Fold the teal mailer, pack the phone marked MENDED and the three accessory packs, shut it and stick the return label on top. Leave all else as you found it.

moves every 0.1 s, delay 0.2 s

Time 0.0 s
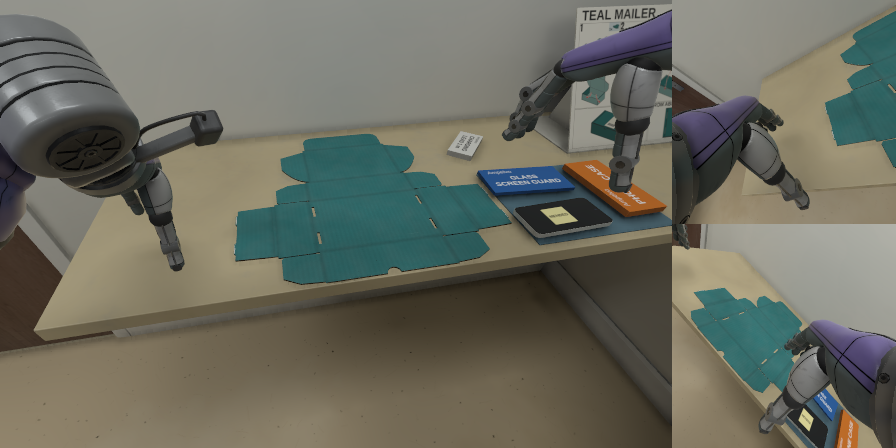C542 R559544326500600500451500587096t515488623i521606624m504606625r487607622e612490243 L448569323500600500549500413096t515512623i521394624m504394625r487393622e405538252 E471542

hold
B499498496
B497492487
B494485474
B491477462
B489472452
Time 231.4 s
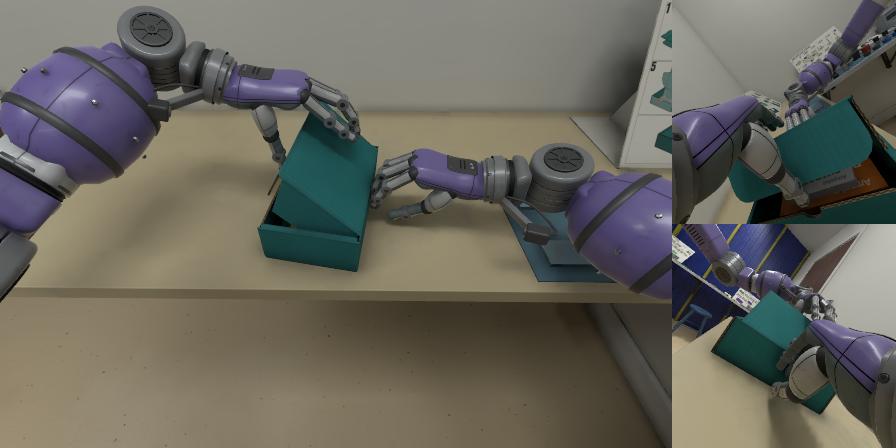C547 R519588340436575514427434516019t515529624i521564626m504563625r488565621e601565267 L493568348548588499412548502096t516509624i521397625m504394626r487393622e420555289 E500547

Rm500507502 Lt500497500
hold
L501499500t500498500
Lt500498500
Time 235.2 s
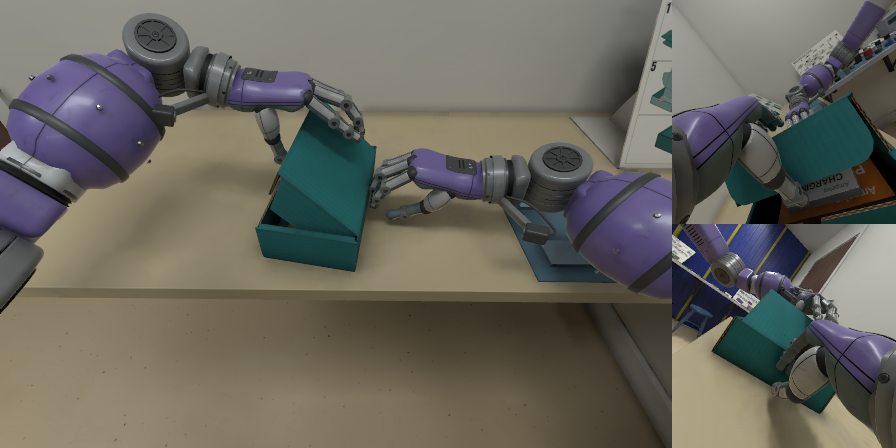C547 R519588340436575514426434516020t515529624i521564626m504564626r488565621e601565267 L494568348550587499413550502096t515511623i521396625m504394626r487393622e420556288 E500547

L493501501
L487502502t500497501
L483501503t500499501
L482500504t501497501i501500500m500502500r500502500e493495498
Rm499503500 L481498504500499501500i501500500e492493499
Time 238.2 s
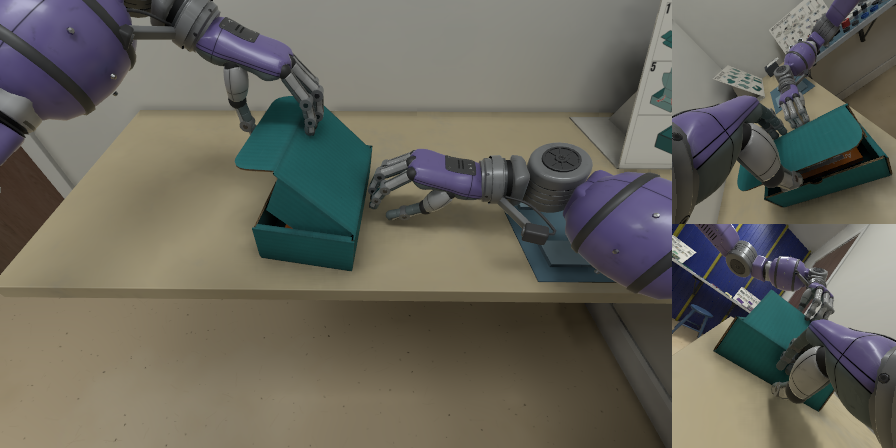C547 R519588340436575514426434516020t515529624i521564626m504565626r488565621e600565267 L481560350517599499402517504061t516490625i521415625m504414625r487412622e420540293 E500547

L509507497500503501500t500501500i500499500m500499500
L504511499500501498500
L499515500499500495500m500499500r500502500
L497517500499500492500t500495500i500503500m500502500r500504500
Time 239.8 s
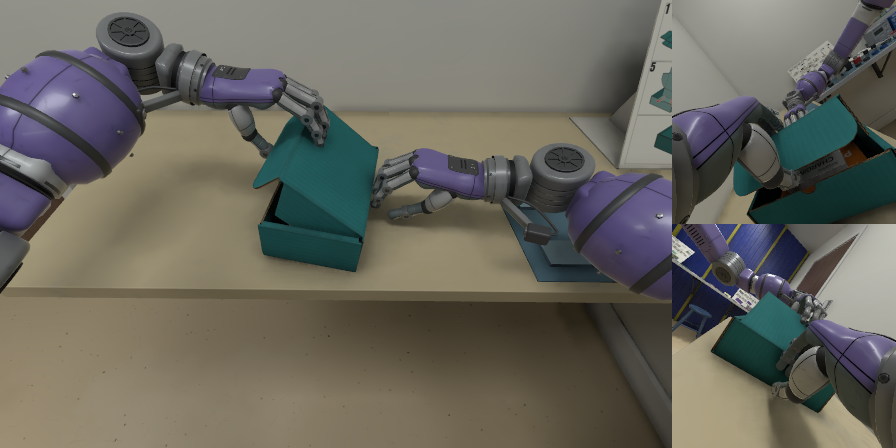C547 R519588340435575514427434516018t515529624i521564626m504561624r488565621e601565267 L486567349552585497415552508056t515487624i521417625m504416624r487416622e419555288 E500547

Rm500511503 L499505499499500505500t500496500i500502500m500501500r500501500
L495501499t500501500i500499500m500499500r500499500
Rm499510503 L493499500i500498500m500499500r500498500
L492497501500500501500i500499500m500499500
L490496502t500499500i500499500m500499500r500498500
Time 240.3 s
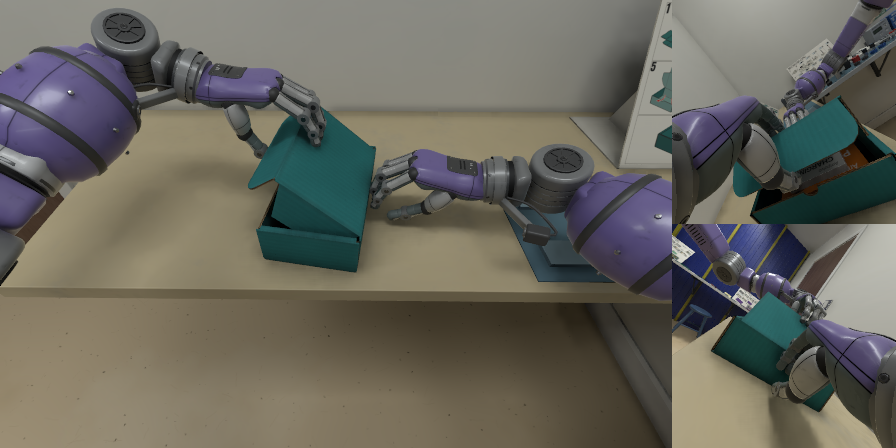C547 R519588340436575514427434516021t515529624i521564626m504567626r488565621e601565267 L483567348550587496414550507061t515491624i521415625m504414625r487415621e418553288 E500547

Rm500503501 L489495502500500499500t500502500i500497500m500496500r500496500
Rm500501500 L488495503500500499500t500506500i500496500m500495500
Rm500499500 L488496503500500498500t500504500i500498500m500497500r500499500
Rm500497499 L488495503t500506501i500496501m500496501r500497500
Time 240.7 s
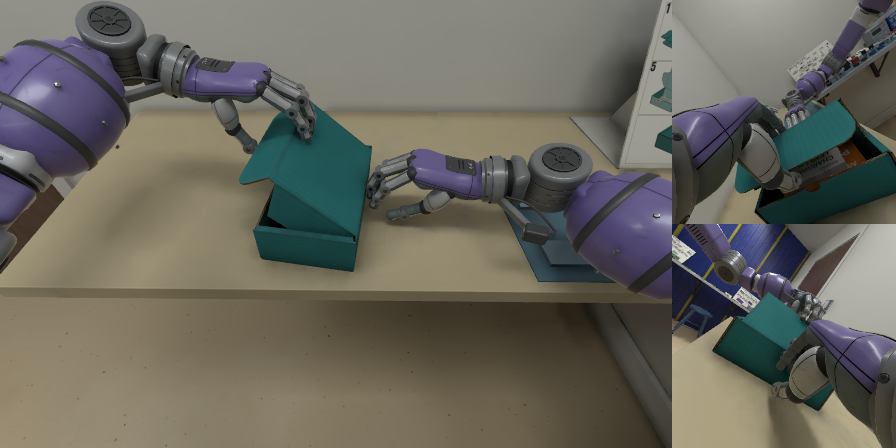C547 R519588340436575514426434516023t515529624i521564626m504571627r488565621e601565267 L480565349551586496414551507064t515491624i521413625m504412625r487411622e417553288 E500547

Rm500496499 L488494502t500503501i500498501m500499501r501499500
Rm500495499 L489490502500500502500t500504500i500496500m500497500r501496500
Rm500497499 L492485502500500505500i500499500m500499500r500498500
Rm500498499 L498479501500500509500t500501500m501500500
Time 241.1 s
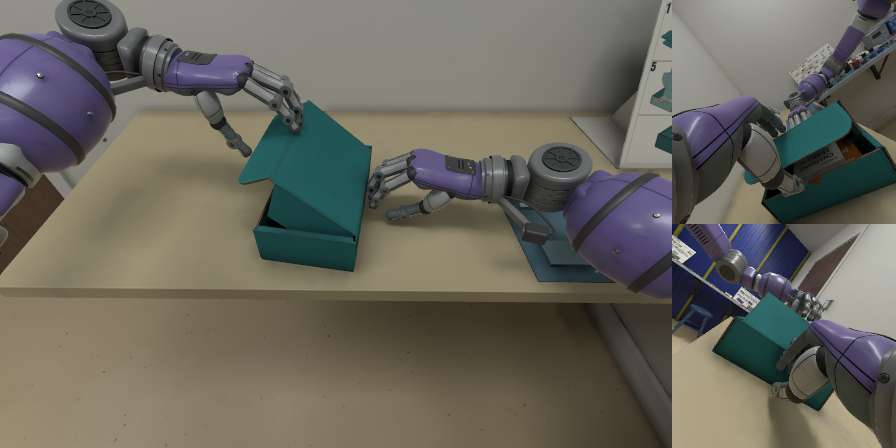C547 R519588340436575514426434516022t515529624i521564626m504567626r488565621e601565267 L475563350552585496415552507074t515497624i521409626m504408625r487409622e416551288 E500547

L503478500501500511500
L503486499m500501500
L501495500
hold
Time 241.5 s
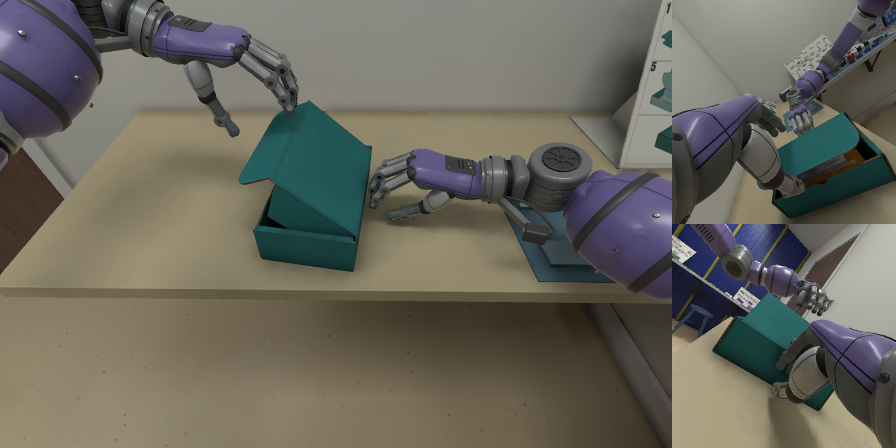C547 R519588340436575514426434516020t515529624i521564626m504565625r488565621e600565267 L474555350541591497409541508076t515499624i521408625m504407625r487407622e416544291 E500547

L500500500500500500500
hold
L500500500
R499500501500499500500 L503500500500500502500r500502500
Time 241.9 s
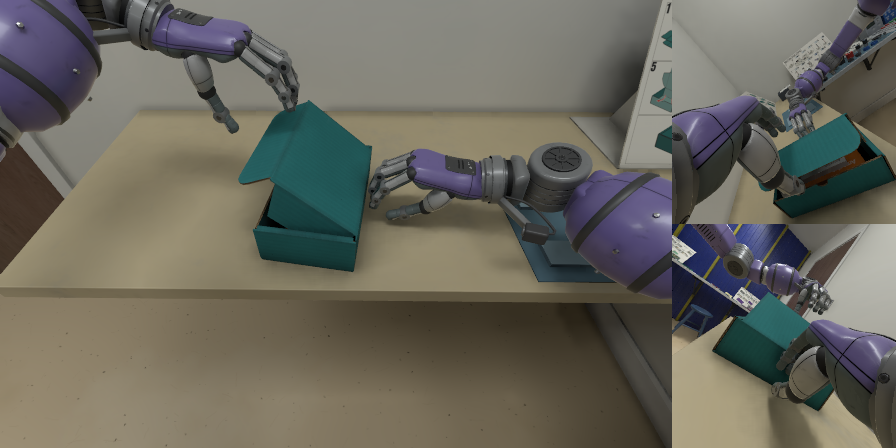C547 R519588340436575514426434516020t515529624i521564626m504565625r488565621e601565267 L474555350541591497409541508076t515499624i521408625m504408625r487407622e417543291 E500547

R497500502500497500500 L512501497500499508500t500493500i500503500m500502500e501493502
R495500503500496500500 L521503495501499513500t500497500m500503500r500503500e503490503
L523504495501499515500t500494500i500504500r500503500
L519506496501499514500t500501500i501500500m500501500r500501500
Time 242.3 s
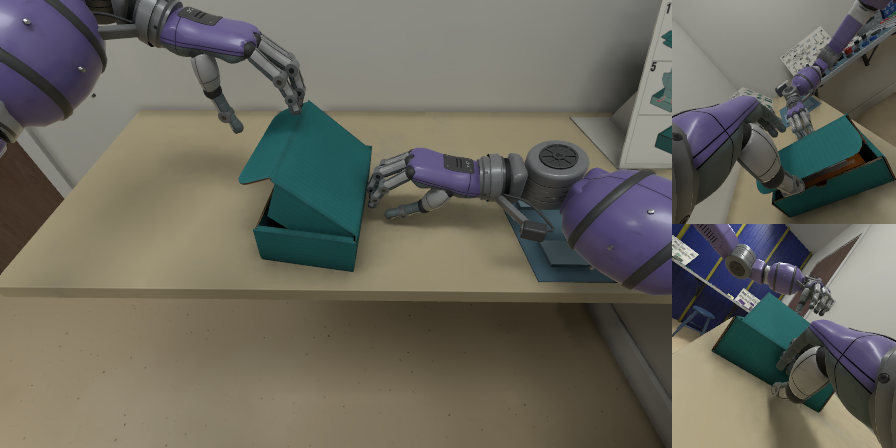C547 R518588340435575512426434513020t515529624i521564626m504564625r488565621e599565269 L478556350531595497405532507070t515495624i521410625m504409625r487409622e417541291 E500547

L512508497501499512500t500498500i500501500m500501500r500502500
L507510498501500510500t500493500i500504500m500503500
L505512499501500509500t500499500i500502500
Rm501500500 L504512500501500507500t500496500i500503500r500502500
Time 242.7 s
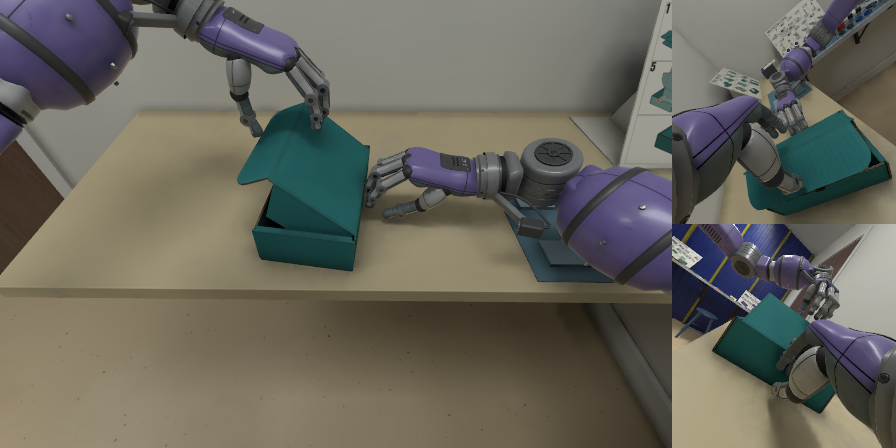C547 R517588341435575511426434513020t515529624i521564626m504564625r488565621e598565269 L483559348514599499401514506065t515492624i521412625m504411625r487412622e420539293 E500547

L501511500500500499500t500503500i500501500m500501500
L497511500499500491500t500501500i501500500r500503500
L496513500499500486500t500496500i500502500m500502500
L498511500499500484500t501488500i500506500m500503500r500503500
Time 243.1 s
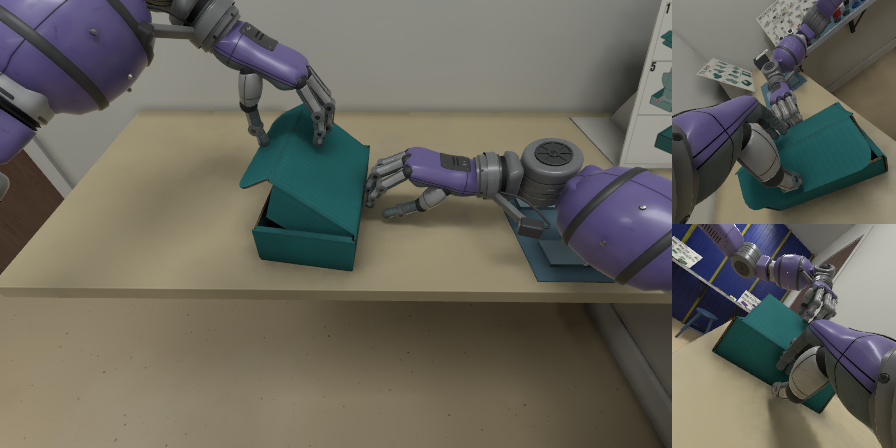C547 R517588341435575511426434513020t515529624i521564626m504564625r488565621e598565270 L484563348512599499401512506063t515491625i521415625m504413625r487413622e421539293 E500547

L500510500499500483500t501478497i499511499m500506499
Rm499501501 L502510499499500482500r500504500
L504509498499500482500t500502500i500499500m500501500
L504508498499500484500t500508501m500501501
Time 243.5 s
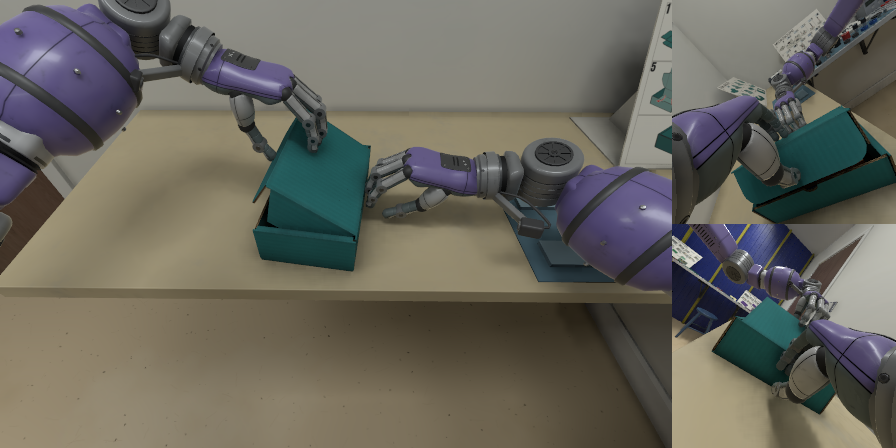C547 R517588341435575511426434513019t515529624i521564626m505563625r488565621e598565269 L484567348533594498406533506046t515481624i521423625m504418625r487417622e418548290 E500547

Rm499503501 Lt500510501
L502502500
L502500500500500499500m500501500
Rm500503500 Lt502499500
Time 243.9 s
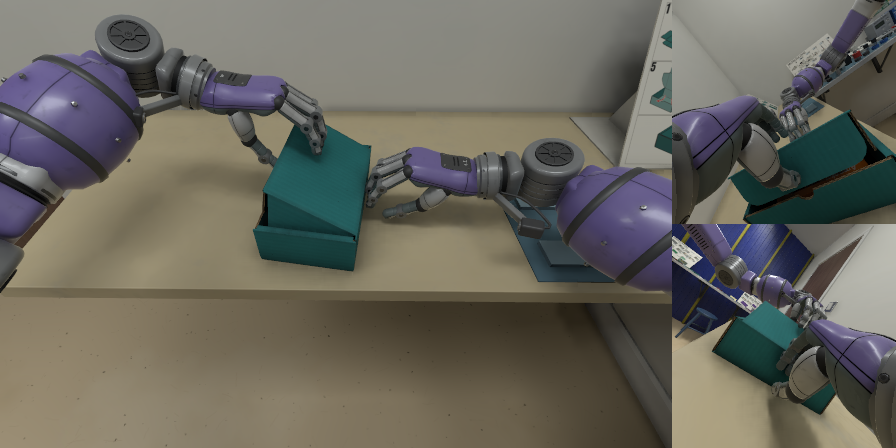C547 R517588341435575511426434513019t515529624i521564626m504563625r488565621e598565269 L485569348549587497413549506055t514490624i521420625m504419626r487419622e417556287 E500547

Lt502497501
Rm500504501 L501502500t501498500r500503500
Rm500504501 L500504500500500499500t501491500i500504500m500502500r500506500e498500499
L500507500
Rm500504501 L499508500t501491500
